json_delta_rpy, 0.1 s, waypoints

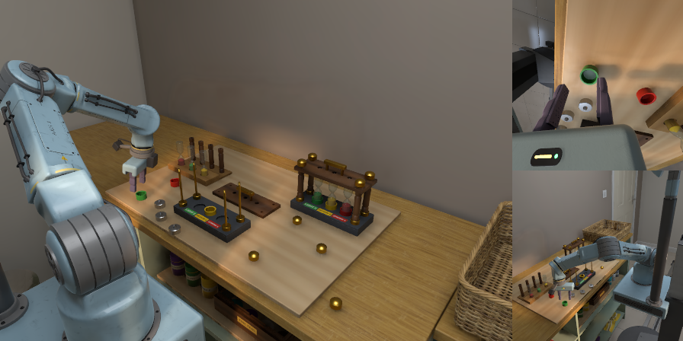R 406 421 68, -9 15 -98, 88 47 -1, 45. Base. Camera -135 -514 614, 67 59 -45, 65 -76 -1

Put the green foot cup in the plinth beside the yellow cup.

{"arm": {"position": {"x": 0.4, "y": 2.6, "z": -6.6}, "rotation": {"roll": 0.5, "pitch": 0.0, "yaw": 1.0}, "grip": 0.62}}
